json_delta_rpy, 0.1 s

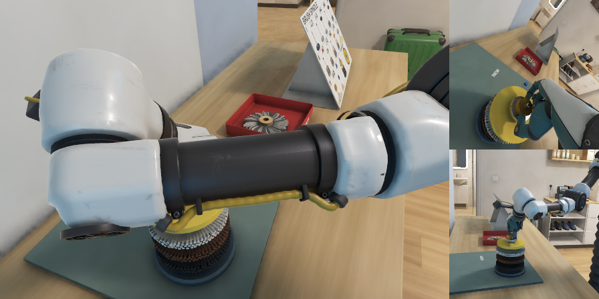R 518 -400 949, 0 0 -100, -60 -80 0, 20, tips 17 23 107, 17 70 108, 6 45 63, -10 43 56, -22 42 51. Base. Camera 513 -91 1250, -15 -77 -62, -97 24 -6

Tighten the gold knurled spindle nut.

{"arm": {"grip": 0.24, "thumb": {"thumb_x": -0.6, "thumb_y": -2.0, "thumb_z": 0.0}, "index": {"index_x": -0.2, "index_y": 2.1, "index_z": 0.0}}}
